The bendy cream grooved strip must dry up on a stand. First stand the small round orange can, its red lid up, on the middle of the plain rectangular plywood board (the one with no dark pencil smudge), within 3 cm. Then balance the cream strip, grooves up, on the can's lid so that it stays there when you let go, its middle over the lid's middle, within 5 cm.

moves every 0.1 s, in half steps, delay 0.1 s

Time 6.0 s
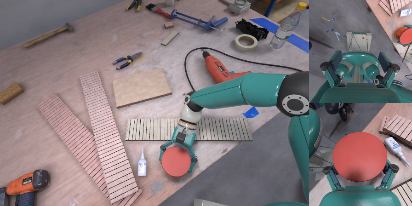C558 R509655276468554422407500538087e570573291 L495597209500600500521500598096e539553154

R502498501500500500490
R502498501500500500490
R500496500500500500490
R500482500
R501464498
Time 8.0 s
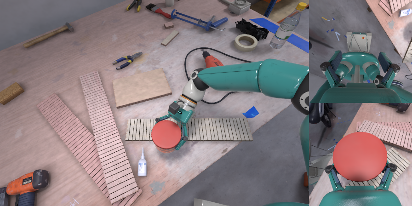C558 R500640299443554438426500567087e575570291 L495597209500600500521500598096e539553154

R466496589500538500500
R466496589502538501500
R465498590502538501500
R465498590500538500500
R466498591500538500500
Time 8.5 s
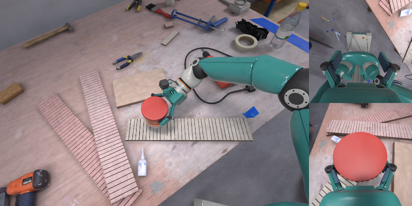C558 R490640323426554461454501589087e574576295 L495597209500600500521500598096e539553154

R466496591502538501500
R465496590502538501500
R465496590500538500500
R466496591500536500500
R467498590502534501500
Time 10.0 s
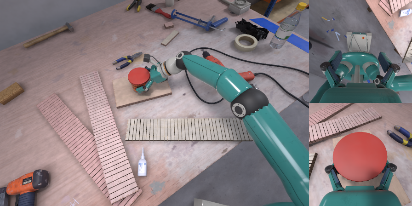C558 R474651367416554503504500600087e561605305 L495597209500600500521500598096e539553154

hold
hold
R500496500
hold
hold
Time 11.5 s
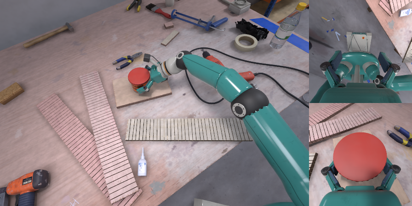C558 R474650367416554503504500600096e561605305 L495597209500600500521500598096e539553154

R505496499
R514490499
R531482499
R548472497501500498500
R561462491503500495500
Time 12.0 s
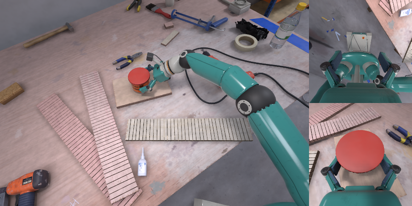C558 R480647366416555503504500600096e566598305 L495597209500600500521500598096e539553154

R567460479504500493500
R568468458503500490500
R562480436504500489500
R556490417504500489500
R552496408504500489500
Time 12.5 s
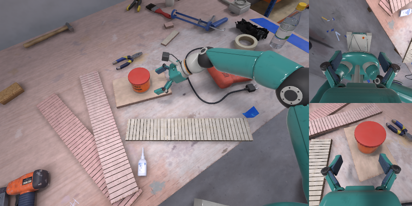C558 R497641353421561507505495600096e579573295 L495597209500600500521500598096e539553154

R552498405505500487500
R552498405505498487500
R552498405504498489500
R551500407504500489500
R549504410504500489500
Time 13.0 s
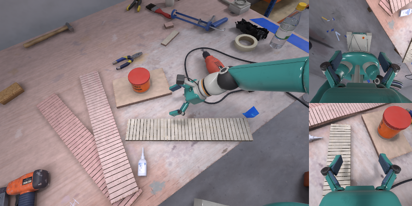C558 R511641327428568511504489599096e591556278 L495597209500600500521500598096e539553154

R547510418504500489500
R540524433504498489500
R533540450504498489500
R523542467503500490500
R515532481501500494500
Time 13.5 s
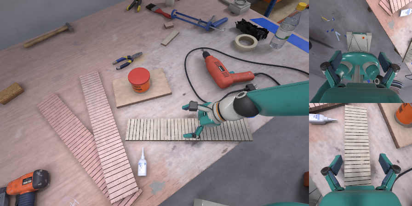C558 R521648311435574514503485599096e596552271 L495597209500600500521500598096e539553154

R509518489500500496500
hold
hold
R500500500
R499508502
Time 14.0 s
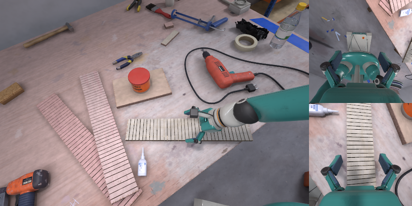C558 R522651310436576514503484599096e595552271 L495597209500600500521500598096e539553154

R499520502
R499528502
R500528504
R501516507
R501506510497500501500
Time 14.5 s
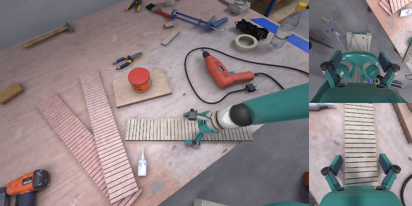C558 R522658311436576514503485599096e592555276 L495597209500600500521500598096e539553154

R500502509490500501500
R501504507486500501500
R500506504484500500500
R501508503484500500500
R502506501488500500500
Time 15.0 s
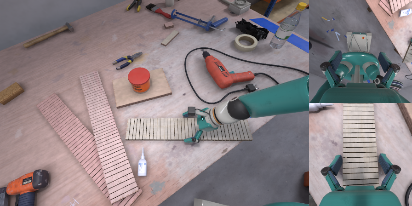C558 R522660312436577504503497600096e590557280 L495597209500600500521500598096e539553154

R503504499494500499500
hold
hold
hold
R500496500500500500460
R500496500500500500460
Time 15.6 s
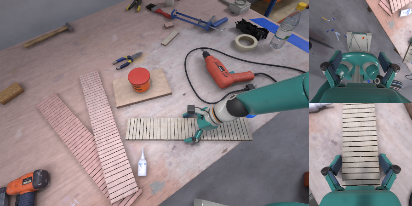C558 R522661312436577502503500600096e590558281 L495597209500600500521500598096e539553154

R500498500500500500460
R500498500500500500460
R500498500500500500490
R500498500500500500490
R500494500500500500490
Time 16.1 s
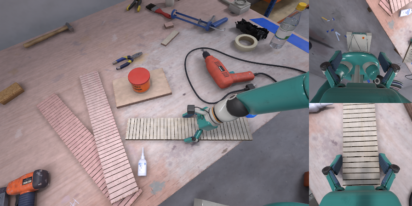C558 R522660312436577502503500600093e590558280 L495597209500600500521500598096e539553154

R500486500
R500468500
R500446500
R501440498
R503446499
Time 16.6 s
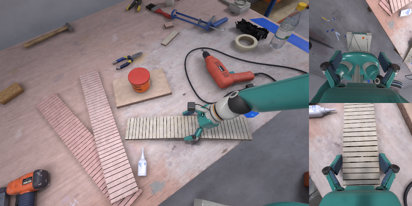C558 R522653312436577502503500600093e593554275 L495597209500600500521500598096e539553154

R502462501
hold
R500494500
hold
hold
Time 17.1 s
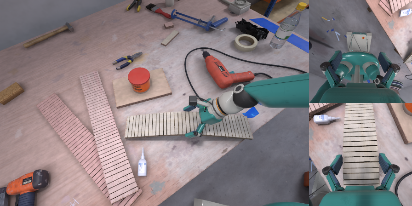C558 R522647312436577502503500600093e595553272 L495597209500600500521500598096e539553154

hold
R499484502
R494468506
R490446513502502501500
R485428519
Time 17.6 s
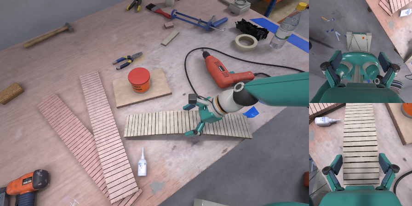C558 R521643313436577502503500600093e596552270 L495597209500600500521500598096e539553154

R473420531499508502500
R462422543499514502500
R449438556500518500500
R441456568500522500500
R433476577501524503500
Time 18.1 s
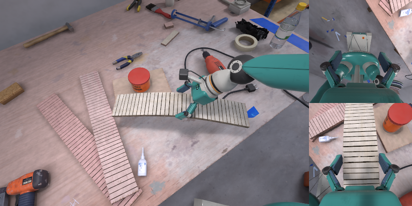C558 R511625325437577509515500599093e592553272 L495597209500600500521500598096e539553154

R428490581501524503500
R428496581502524501500
R428496581502524501500
R428496581501524503500
R430498582501522503500
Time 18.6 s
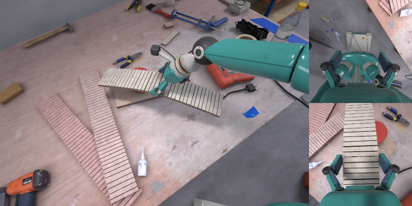C558 R494623345440577522534500594093e578562283 L495597209500600500521500598096e539553154

R437504574502520501500
R446512562502516501500
R462524543501510503500
R474534529
R486534520
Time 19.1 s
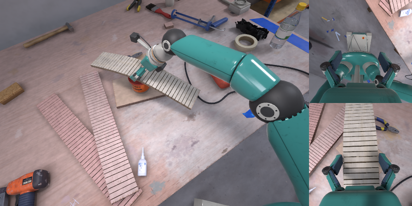C558 R477628364444577531549500587093e558584293 L495597209500600500521500598096e539553154

R492532514
R496524507
R499518502
R501510498
R501504498
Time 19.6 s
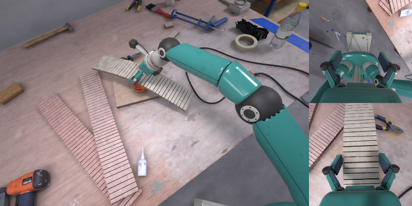C558 R475636366444577531549500587093e556588295 L495597209500600500521500598096e539553154

R501502498
hold
hold
hold
R500500500500502500510
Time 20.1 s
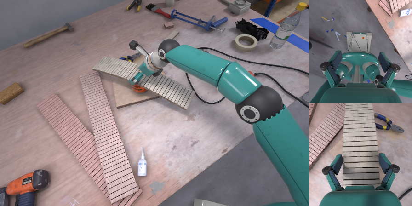C558 R475636366444577531549500587093e556588295 L495597209500600500521500598096e539553154

hold
R501498498
R504492498
R508486498
R516478493
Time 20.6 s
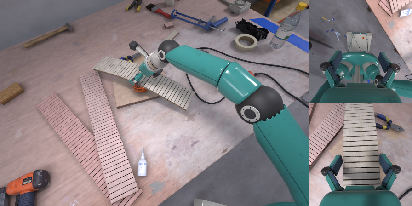C558 R476636366445577532550500587096e557587295 L495597209500600500521500598096e539553154

R523466488
R534450480
R543440476
R547436474
R544438475
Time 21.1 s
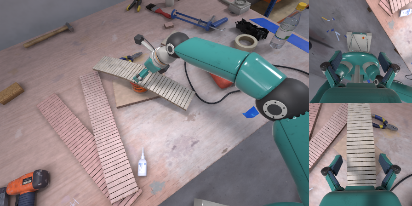C558 R484624361444576532550500587096e567573290 L495597209500600500521500598096e539553154

R534450480
R523468488
R512484495
hold
hold
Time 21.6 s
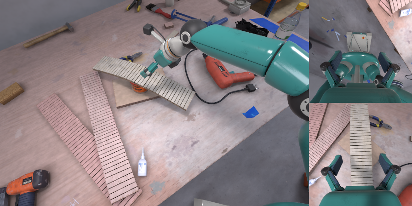C558 R491615358444577532550500587096e572567286 L495597209500600500521500598096e539553154

R501498498
hold
hold
hold
hold
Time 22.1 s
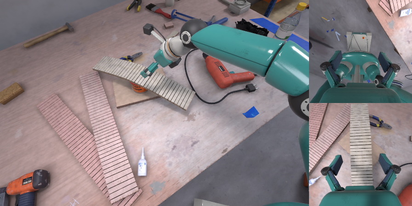C558 R491615357444577532550500587096e572567286 L495597209500600500521500598096e539553154

hold
hold
hold
hold
hold
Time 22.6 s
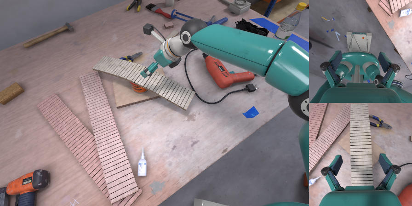C558 R491615357444577532550500587096e572567286 L495597209500600500521500598096e539553154

done
